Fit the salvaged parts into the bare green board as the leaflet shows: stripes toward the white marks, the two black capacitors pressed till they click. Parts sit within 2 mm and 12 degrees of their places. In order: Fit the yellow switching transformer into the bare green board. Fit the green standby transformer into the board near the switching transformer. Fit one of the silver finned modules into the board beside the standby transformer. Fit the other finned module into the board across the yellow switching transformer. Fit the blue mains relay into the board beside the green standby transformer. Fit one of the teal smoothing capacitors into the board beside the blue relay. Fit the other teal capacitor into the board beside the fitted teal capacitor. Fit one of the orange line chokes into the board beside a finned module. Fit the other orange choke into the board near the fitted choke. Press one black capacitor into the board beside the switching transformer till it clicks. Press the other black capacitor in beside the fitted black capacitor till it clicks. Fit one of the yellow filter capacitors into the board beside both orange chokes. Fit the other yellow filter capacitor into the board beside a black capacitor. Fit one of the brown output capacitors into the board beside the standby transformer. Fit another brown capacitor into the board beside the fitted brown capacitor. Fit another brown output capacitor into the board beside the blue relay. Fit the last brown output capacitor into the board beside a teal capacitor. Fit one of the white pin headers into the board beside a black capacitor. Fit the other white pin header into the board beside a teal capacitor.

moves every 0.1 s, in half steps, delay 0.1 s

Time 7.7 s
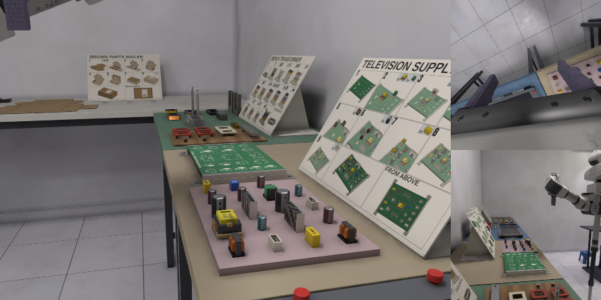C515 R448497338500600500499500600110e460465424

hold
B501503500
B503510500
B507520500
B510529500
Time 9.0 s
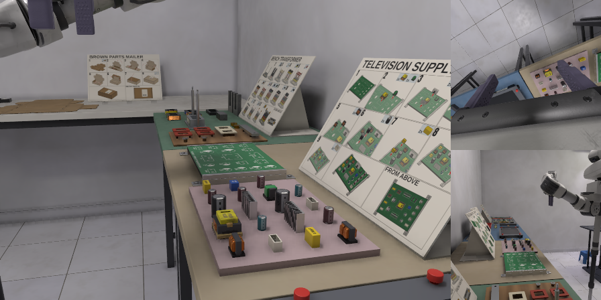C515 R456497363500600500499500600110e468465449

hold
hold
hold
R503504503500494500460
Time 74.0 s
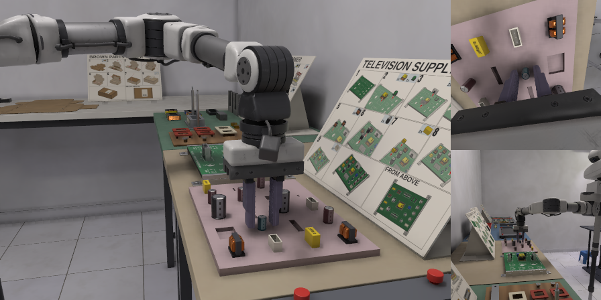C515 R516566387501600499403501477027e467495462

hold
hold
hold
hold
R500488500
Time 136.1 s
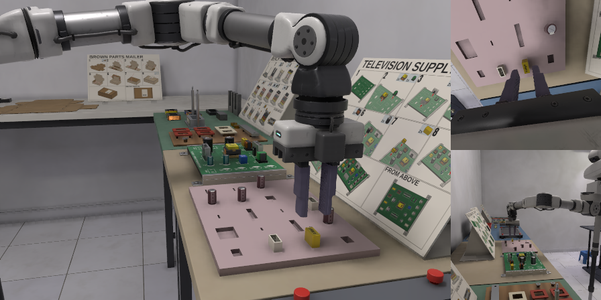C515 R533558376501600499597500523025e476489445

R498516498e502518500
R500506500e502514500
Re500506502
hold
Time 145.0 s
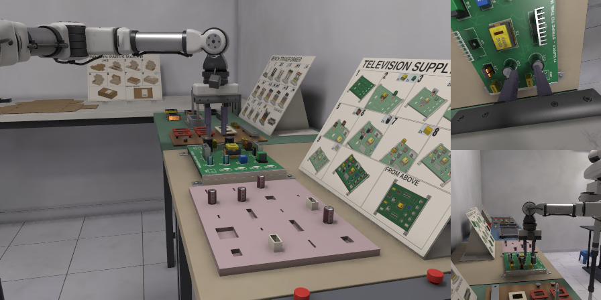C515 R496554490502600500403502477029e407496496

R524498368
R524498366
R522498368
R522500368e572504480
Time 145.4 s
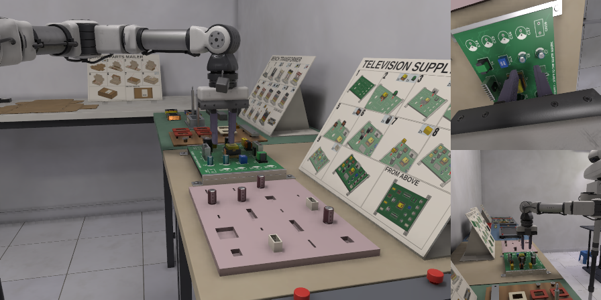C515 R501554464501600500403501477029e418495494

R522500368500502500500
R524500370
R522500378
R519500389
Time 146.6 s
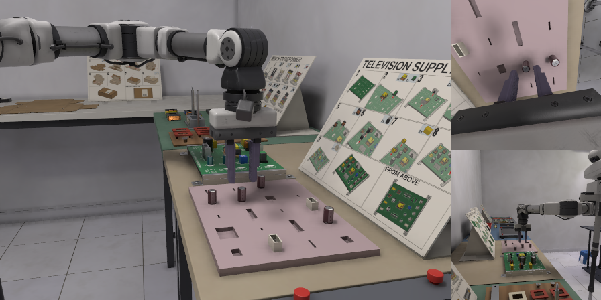C515 R509560417501600499403500478029e447497481

R500502500
hold
hold
hold
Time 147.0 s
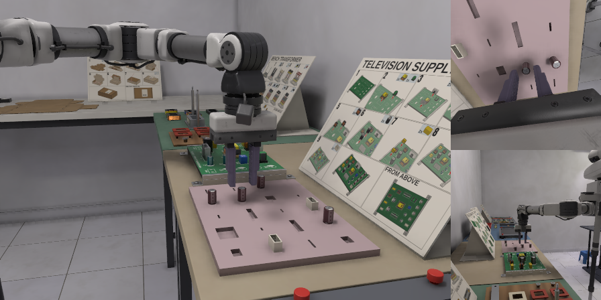C515 R509560416501600499403501478029e447497481

R500506500
R500512502
R500518502
R500520500
R500518500
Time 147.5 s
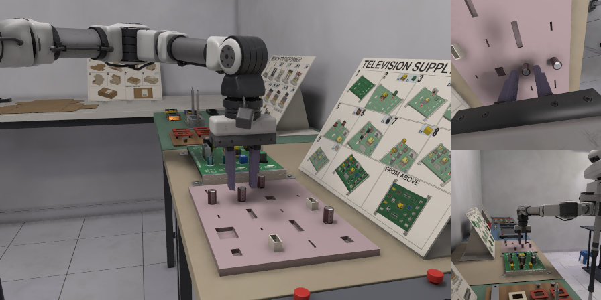C515 R509563417501600499403501478029e447499481

R500514500
hold
hold
hold
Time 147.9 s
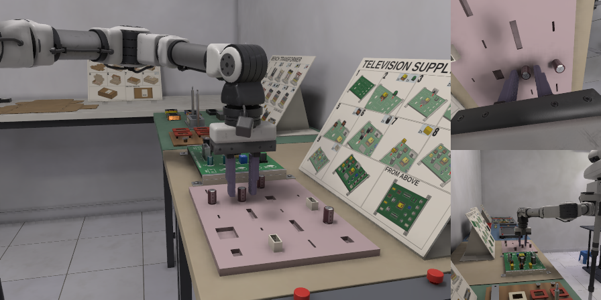C515 R509565417501600499403501478029e447500481

R500500500500500500471
hold
hold
hold
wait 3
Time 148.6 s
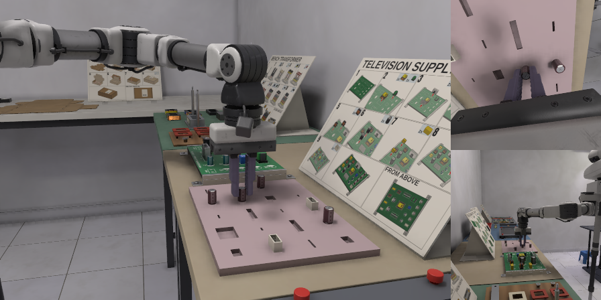C515 R509565417501600499403501477014e447500481

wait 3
R500488500
R500474500500498500500
R502448502500494500500
R503430505500484502500
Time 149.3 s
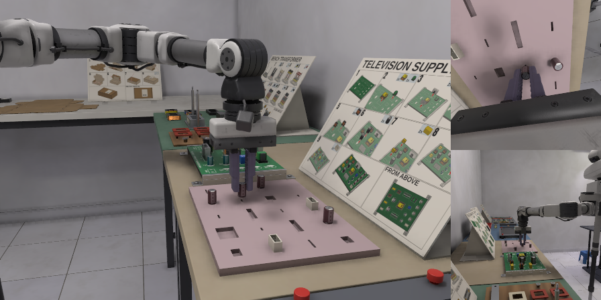C515 R509560417501600499403501476014e446497481

R506432512500462502500e496470501
R510450521500438500500e493480503
R515476534500416500500
R520490548500400500500
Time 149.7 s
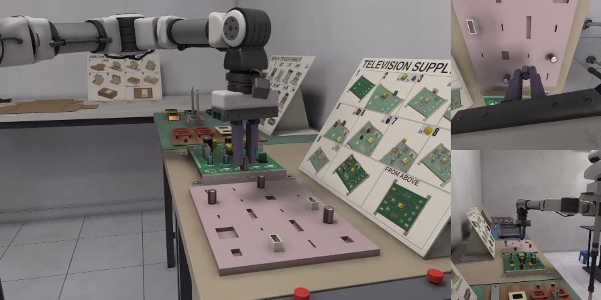C515 R511550420501600499419500441014e445492482

R525500561500392500500
R529500570500390500500
R532502575502390500500
R534502577502388498500
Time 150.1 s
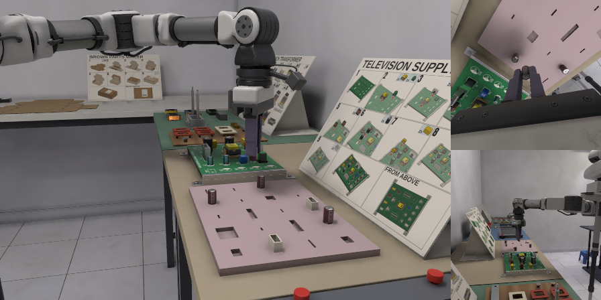C515 R517549434500600499481499402014e442491484

R532502575502388498500
R530500575500388498500
R527500570500390500500
R527500564500390500500
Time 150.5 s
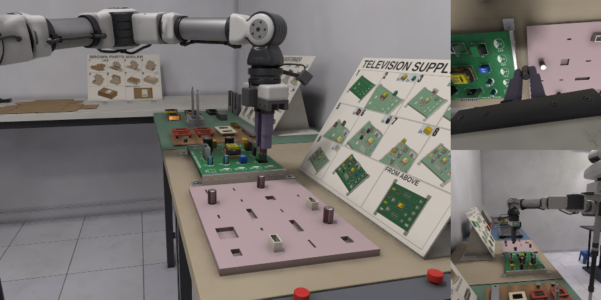C515 R523549449501600499556498417014e440489484

R523502552502390500500
R519502543502390500500
R515502534500396498500
R512506527500406498500
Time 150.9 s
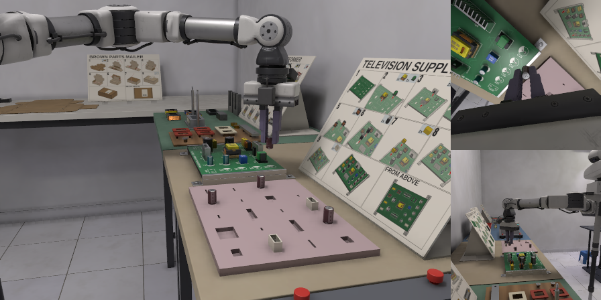C515 R527550458501600499597499477014e441488484

R508520520500424500500
R505534513500442500500
R503544507500464500500
R502542502502482500500
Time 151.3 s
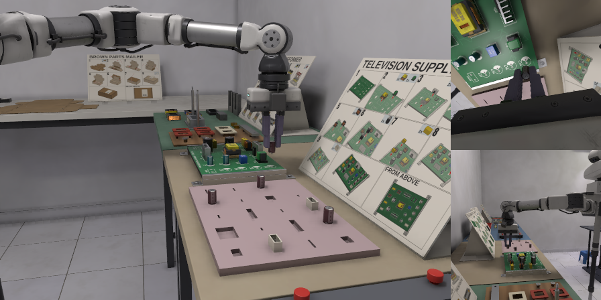C515 R528555461501600499598499520014e441490484

R500530500
R500518500
hold
hold
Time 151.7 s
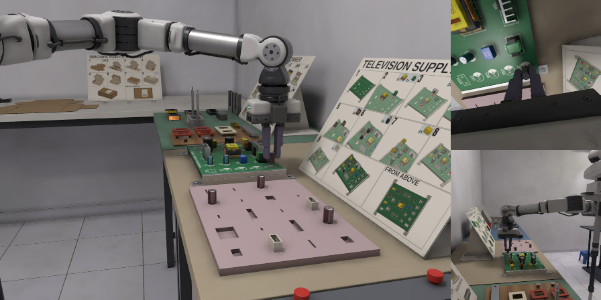C515 R528560461501600500597499522014e442491484

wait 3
R500502500498498500500
R500504500
R500508500498500500500
R500508498
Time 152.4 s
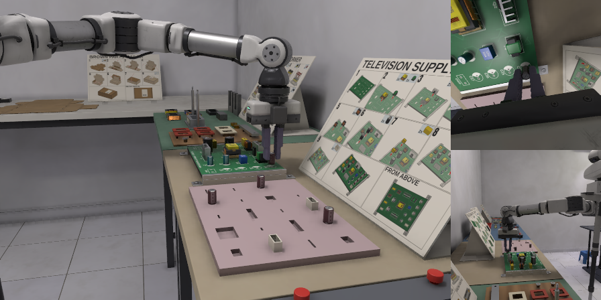C515 R528560461502600499597499523014e441492484

R500510500
R500510500
hold
hold
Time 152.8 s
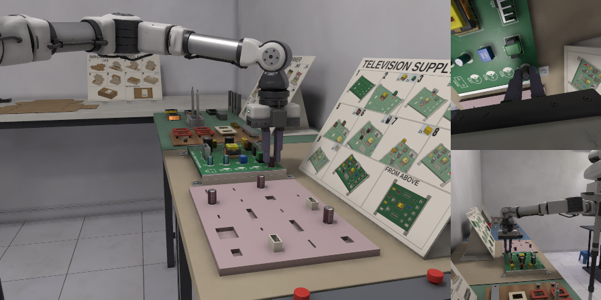C515 R528562461502600499597499523014e441493484

R500502500500500500510
R500502500500500500509
hold
hold
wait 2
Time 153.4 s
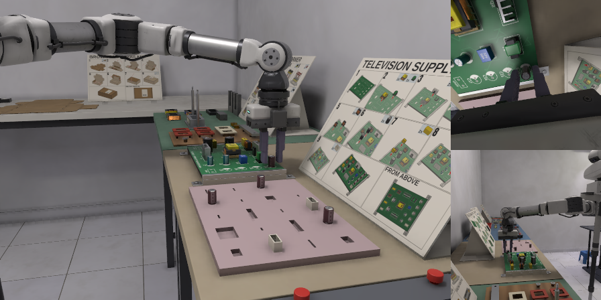C515 R528562461502600499597499523023e441493484

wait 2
R500488500
R501474496
R503460486e505490497
R507456471500500500506e508486494
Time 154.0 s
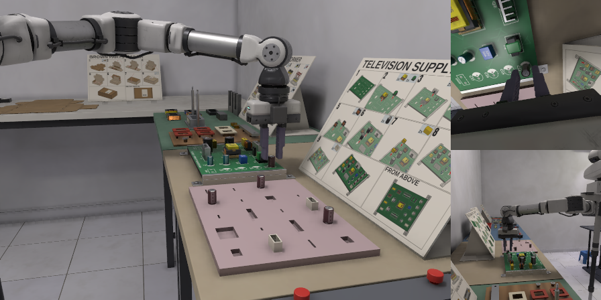C515 R529557460502600499597499523023e441491484

R513470442
R520486412
R525496389
R528498377
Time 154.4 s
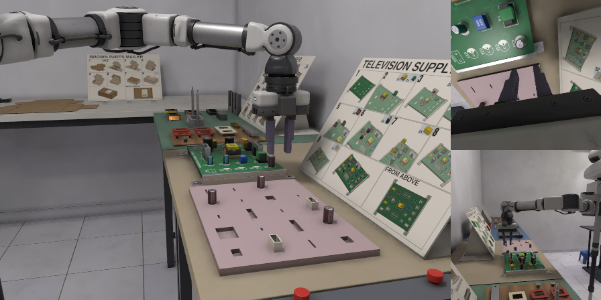C515 R533554441501600499597499523029e449489479

R527500371
R528502369
R529502371
R529500375
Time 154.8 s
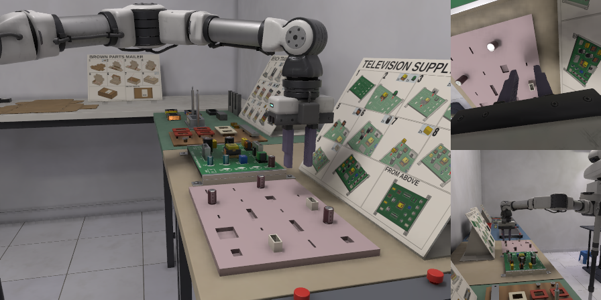C515 R538554419501600499597499523029e462489467

R523500388500500500500
R520502404
R515506424
R513512443500500500500
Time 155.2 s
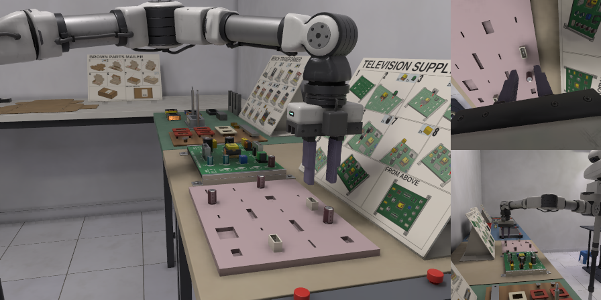C515 R542554399501600499597500523029e471489454

R508522465
R504530481
R502528492
R500518498
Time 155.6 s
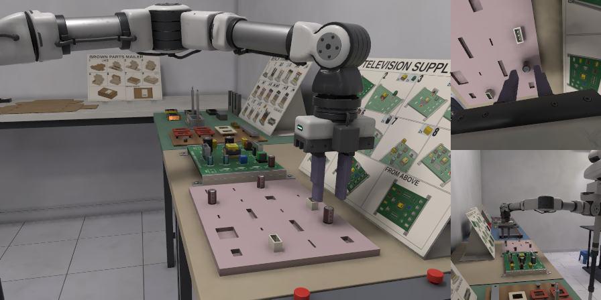C515 R543559393500600499597500523029e474492450

hold
hold
hold
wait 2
R500506500
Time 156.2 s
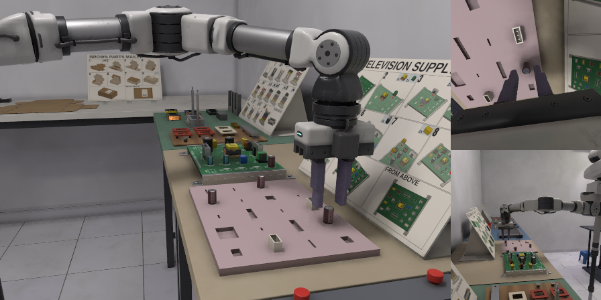C515 R543560393501600499597500523029e474492450

R502512498
R502518498
R500520500
R500518500
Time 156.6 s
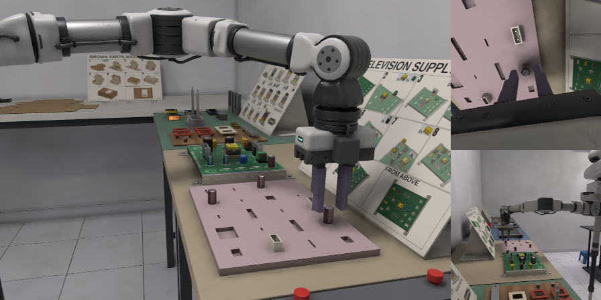C515 R544563393501600499597500523029e474494450

R500512500
hold
hold
R500500500500500500471
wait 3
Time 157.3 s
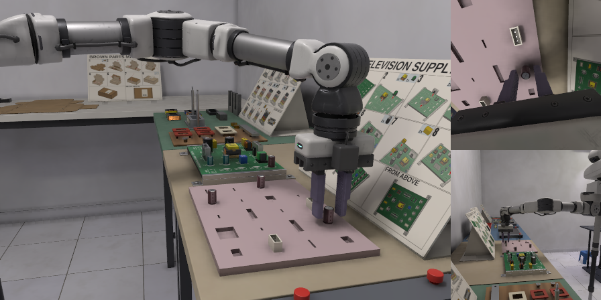C515 R544565393501600499597500523029e474495450

hold
hold
hold
hold
R500490500
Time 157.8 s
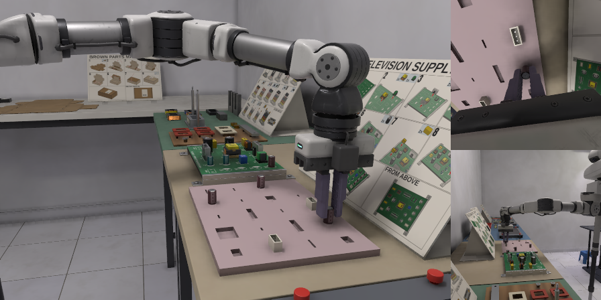C515 R544565393501600498597500523014e474495450

R500476500
R500450502500502500500
R499434504500508500500
R497434514500524500500
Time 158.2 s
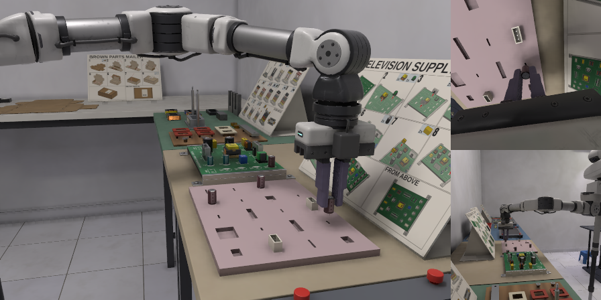C515 R544556394501600499598499521014e474490450

R492452525500542500500
R486474542500568500500e477498536
R481488557500588500500
R474498576500600500500
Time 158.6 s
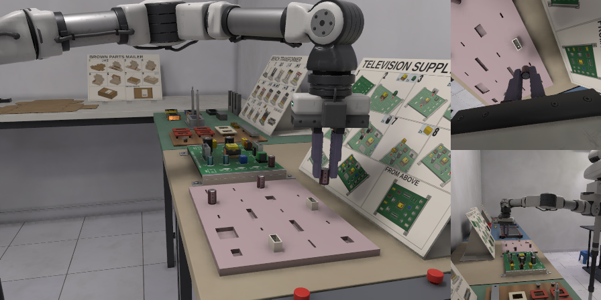C515 R541550401501600499598498478014e470489457

R468500587500604500500
R466500595500606500500
R466500595500606502500
R466500595500606502500
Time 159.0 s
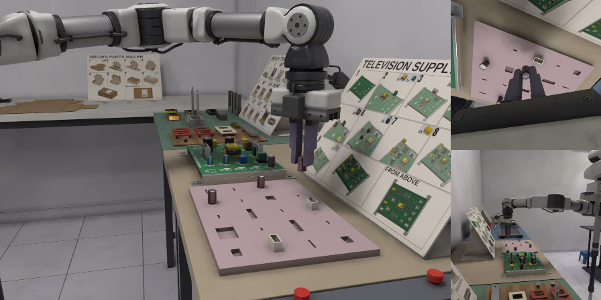C515 R534549419501600499559498419014e459489470

R466500595500608500500e440512556
R466500597500608500500e438518554
R464500594500606500500
R467500589500606500500
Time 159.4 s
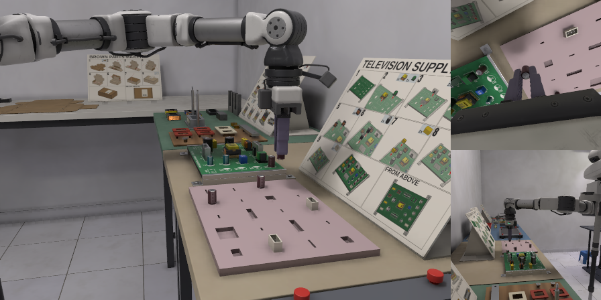C515 R527549438501600499489499401014e447492480

R471500582500608500500
R476500570500606500500
R478500561500602500500
R483502549502594500500
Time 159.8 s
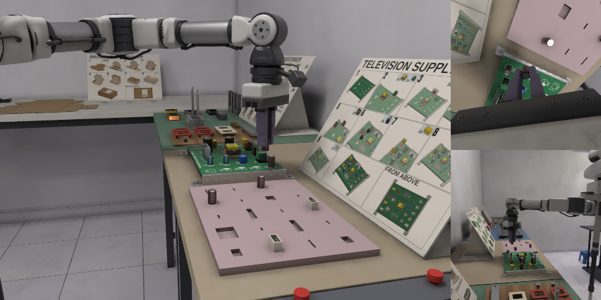C515 R522550453501600498426500433014e438493486

R485508538502582500500
R490524524500560500500
R494538515500542500500e490530506
R498542508500524500500
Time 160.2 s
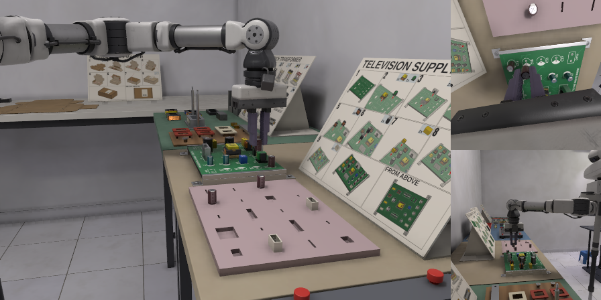C515 R520554459501600499404501472014e434496488

R500540502
R498528500500502500500
R500516500
hold
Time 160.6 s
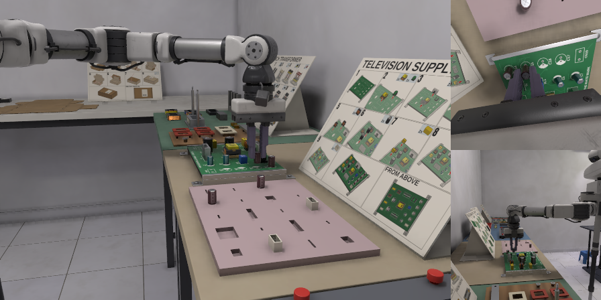C515 R520560459501600499403501477014e434500488

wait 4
R498502500500502500500
R498506500
R500508500
R500510500
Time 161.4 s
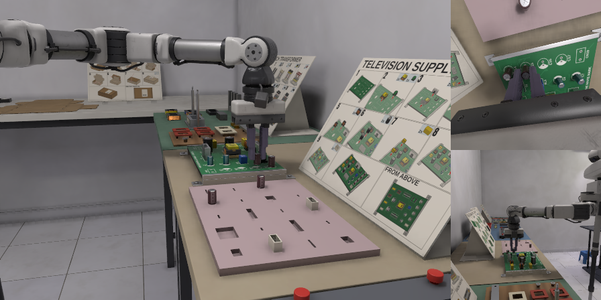C515 R519560459501600499403501478014e434500488

R500510500
R500510500
R500506500
hold
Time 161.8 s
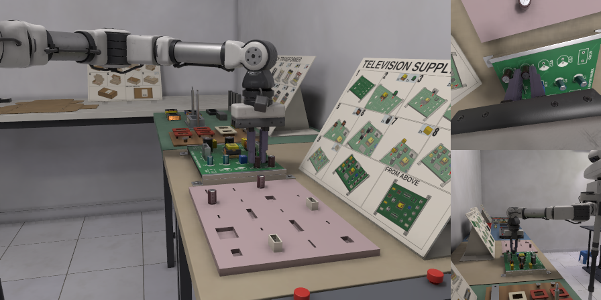C515 R520562460501600499403501478014e434501488

hold
R500502500500500500510
R500502500500500500509
hold
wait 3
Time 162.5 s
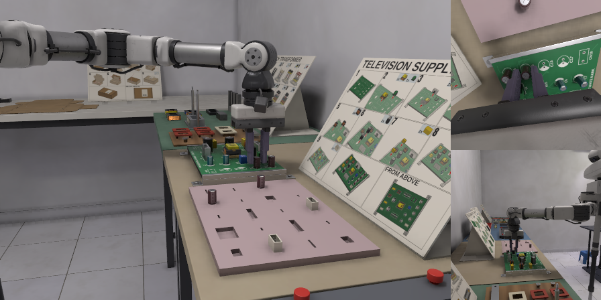C515 R519562460501600499403501478023e434501488

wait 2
R500488500
R500476498
R500460490
R500456475500500500506
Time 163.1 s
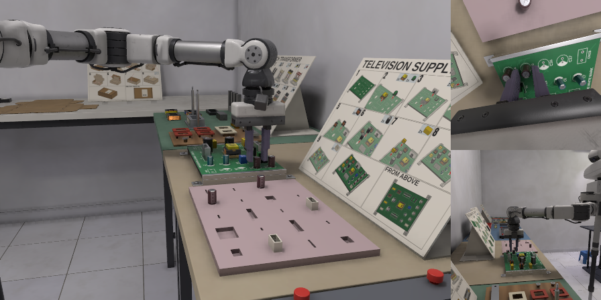C515 R520559459501600499403501478023e434499488

R501466451
R500484428
R500496418
R500500420
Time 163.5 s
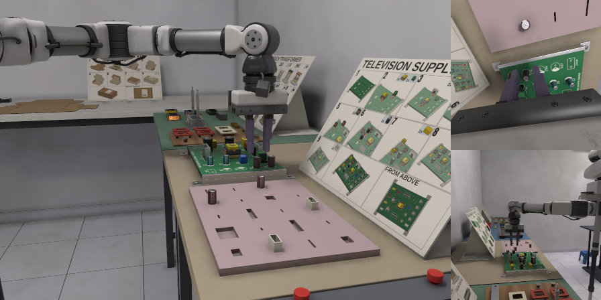C515 R519554446501600499403501478029e438496486

R499506432
R500514447
R499526467
R501532480
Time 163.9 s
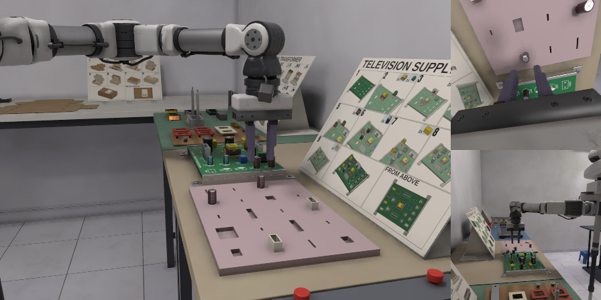C515 R519555436501600499403501478029e443497483

R500528492
R500516498
hold
hold
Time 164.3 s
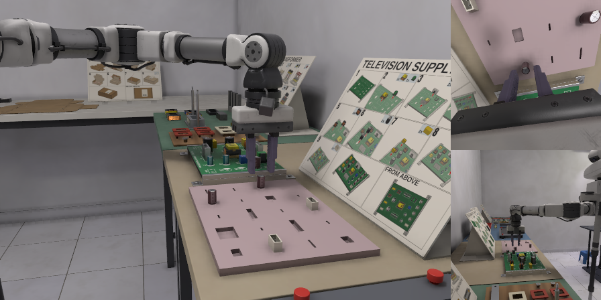C515 R519560434501600499403501478029e444499483

hold
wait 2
R500506500502498500500
R500512500
R500520500
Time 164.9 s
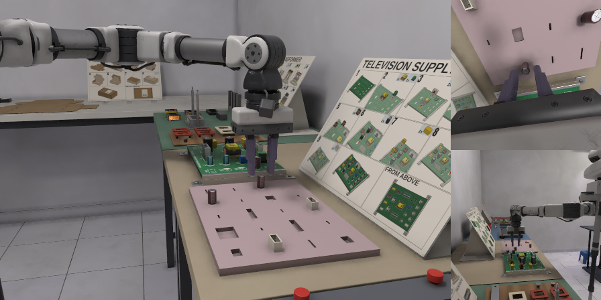C515 R519561434501600500403501477029e444499483

R500522500
R500518500
R500512500
R500506500
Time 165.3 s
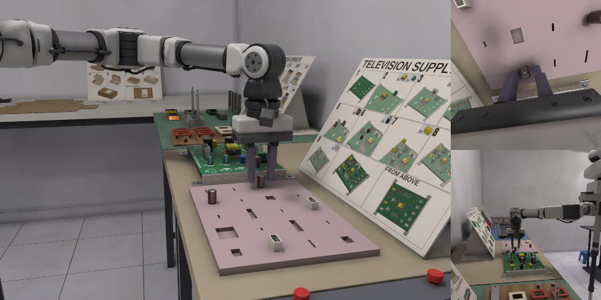C515 R520565434501600499403501477029e444501483

hold
hold
R500500500500500500471
hold
hold
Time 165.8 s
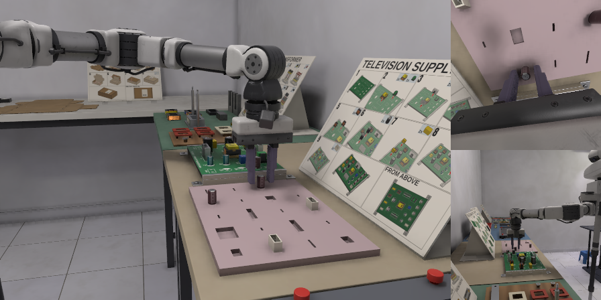C515 R520565434501600500403501477021e444501483

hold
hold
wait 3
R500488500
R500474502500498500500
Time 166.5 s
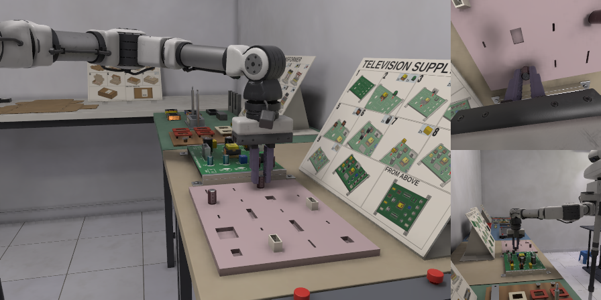C515 R520565434501600499403501477014e444501483

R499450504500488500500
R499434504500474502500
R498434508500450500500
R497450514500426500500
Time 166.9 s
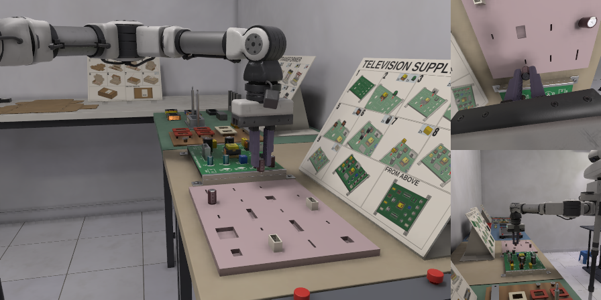C515 R519553435501600499408500460015e443495483

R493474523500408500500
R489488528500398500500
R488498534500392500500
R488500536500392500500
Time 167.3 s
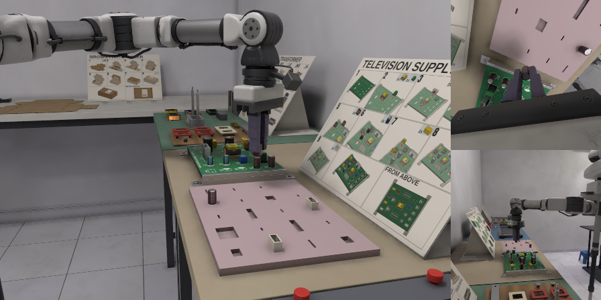C515 R517550440501600499454500411014e439492485

R485500540500392500500e470500516
R485500540500392500500
R485500538500392500500
R488500536500392500500
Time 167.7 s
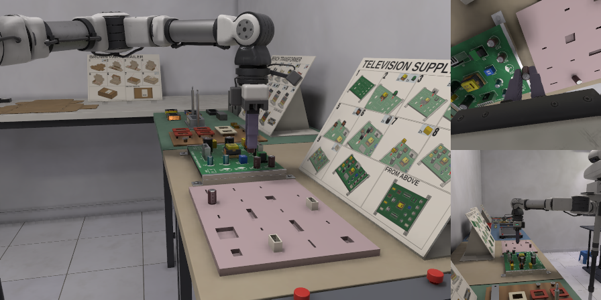C515 R514550449501600499536499407014e434491488

R489500532500392500500
R489500530500390500500
R490500526500392500500
R491500523500394500500
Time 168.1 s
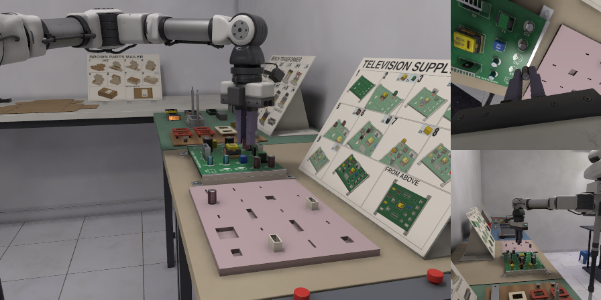C515 R512550454501600499585498448014e429489490

R494502517500400500500
R495508513500410500500
R496522509500430500500
R497536505500448500500
